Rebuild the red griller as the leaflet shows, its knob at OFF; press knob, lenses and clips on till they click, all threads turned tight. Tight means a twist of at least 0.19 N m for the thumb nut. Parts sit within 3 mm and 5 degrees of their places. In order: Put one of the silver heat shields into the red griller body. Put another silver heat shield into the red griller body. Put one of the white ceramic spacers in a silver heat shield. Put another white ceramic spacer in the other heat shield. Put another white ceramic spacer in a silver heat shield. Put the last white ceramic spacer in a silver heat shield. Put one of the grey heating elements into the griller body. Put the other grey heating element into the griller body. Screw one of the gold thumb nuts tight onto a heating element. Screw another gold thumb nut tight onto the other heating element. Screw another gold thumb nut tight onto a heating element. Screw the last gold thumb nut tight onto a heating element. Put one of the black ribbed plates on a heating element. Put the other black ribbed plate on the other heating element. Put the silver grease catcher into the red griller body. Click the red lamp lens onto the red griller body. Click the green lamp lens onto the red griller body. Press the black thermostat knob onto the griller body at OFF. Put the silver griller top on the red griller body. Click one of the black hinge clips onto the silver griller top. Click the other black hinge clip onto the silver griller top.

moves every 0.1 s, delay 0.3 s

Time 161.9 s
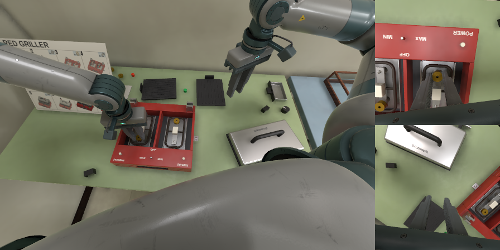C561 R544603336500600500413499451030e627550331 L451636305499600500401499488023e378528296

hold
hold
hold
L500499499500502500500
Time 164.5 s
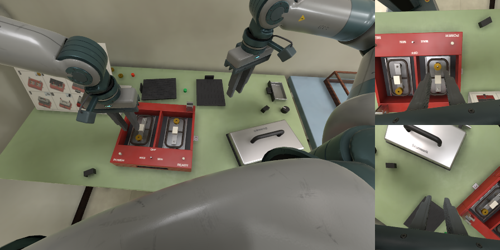C561 R544603336500600500413499451030e627550331 L451614305500600500400500496030e376510289

R499498499 L499498499
R499494499e499495501 L499494499e498496499
R499488499e499489501 L499488499e499490499
R500481498e499483501 L500481498e499483499
R500475498e499480501 L500476498e499479498
R500474498e498480501 L500475499e498479499
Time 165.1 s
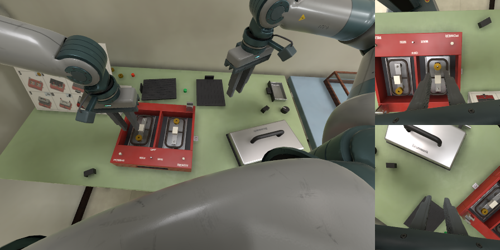C561 R544602336500600500413499451030e627551331 L451613305500600500400500496030e376511288

R499475499e498479502 L499476499e498479499
R499478499e498480501 L499478499e499480500
R499479499e499480501 L499479499e499480500
R499479498e499480501 L500480499e499481501
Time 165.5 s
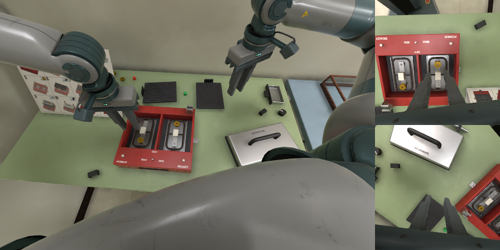C561 R544601336499600500413499451030e627550331 L451612305500600500400500496030e376510288

R500477498e499479501 L500478498e499480500
R500478498e499480501 L500479498e499481500
R500480499e499481501 L499480498e499481500
R499480499e499481501 L499480499e499481501
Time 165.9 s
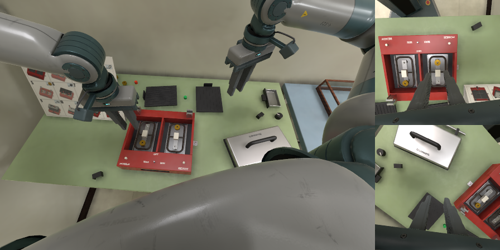C561 R544601336499600500413499451030e627550331 L451612305500600500400500496030e376510288

R499477499e499479501 L499477499e499479500
R499476498e499478501 L500477499e499479500
R499478498e499480501 L500479498e499481500
R499480498e499481501 L500480498e499482500
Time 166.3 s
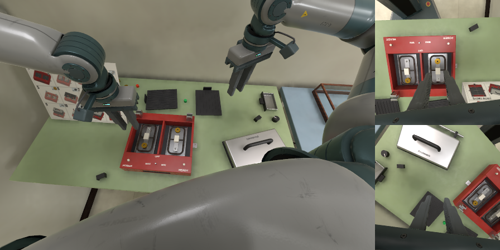C561 R544601336500600500413499451030e627550331 L451612305500600500400500496030e376510288

R499481499e499483501 L499481499e499483500
R499481499e499483501 L499481499e499482500
R499481498e499482501 L499481499e499482501
R499479498e499480501 L499479498e499480501
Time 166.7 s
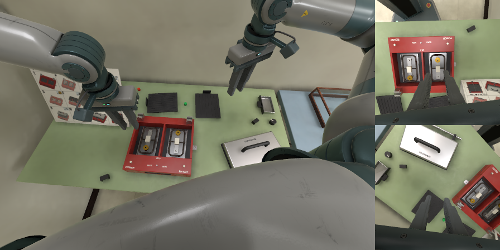C561 R544600336499600500413499451030e627550331 L451612305500600500400500496030e376510288

R500475498e499477501 L500476498e499478500
R500477498e499479501 L500478498e499480500
R500478498e499480501 L500479499e499481500
R499481499e499482501 L499481499e499483501
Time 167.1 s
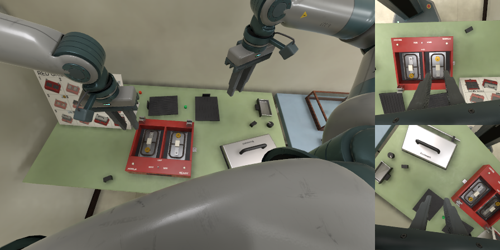C561 R544601336499600500413499451030e627551331 L451612305500600500400500496030e376510288

R499484499e499483501 L499485499e499484503
Re499489501 L499491498e499490503
R499496498 Le500496502
hold
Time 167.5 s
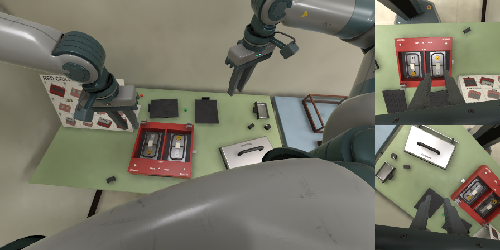C561 R544601336500600500413499451030e627550331 L451612305500600500400500496030e376510288

hold
hold
hold
B500501499
B500504493
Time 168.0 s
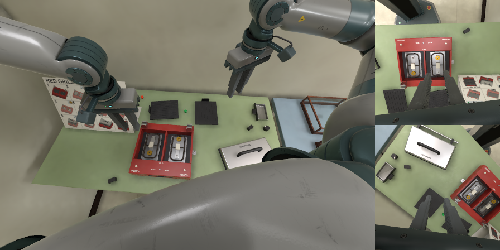C561 R544603336500600500413499451030e627550331 L451614305500600500400500496030e376510289

B500509483
B501514472
B501520461
B501525452
B502529444
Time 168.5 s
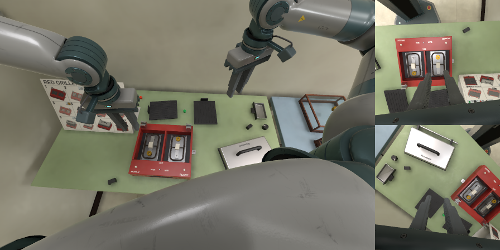C561 R544603336499600500413499451030e627550331 L451614305500600500400500496030e376510288

B503532437
B503536431
B503538426
B504539423
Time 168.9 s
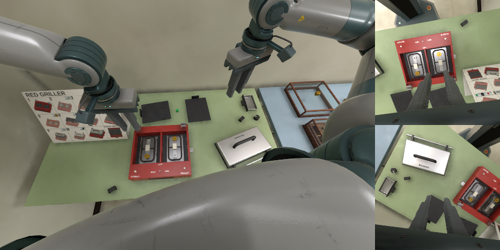C561 R544603336500600500413499451030e627550331 L451614305500600500400500496030e376510288

B504540423
B503540423
B503539424
B503537428
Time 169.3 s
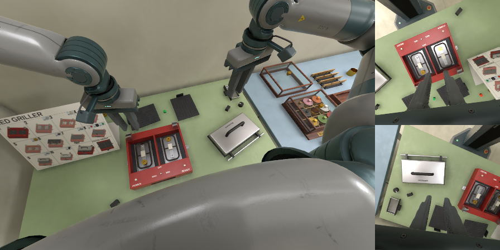C561 R544603336499600500413499451030e627550331 L451614305500600500400500496030e376511289

B503534433
B503531439
B502527447
B501522456
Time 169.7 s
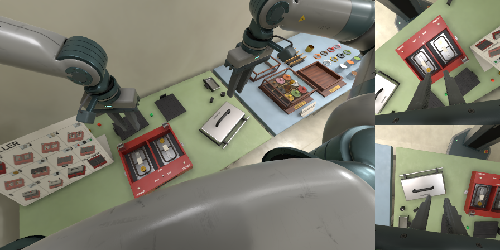C561 R544603336499600500413499451030e628550331 L451614305500600500400500496030e376511289

B501518466
B501513476
B500507486
hold
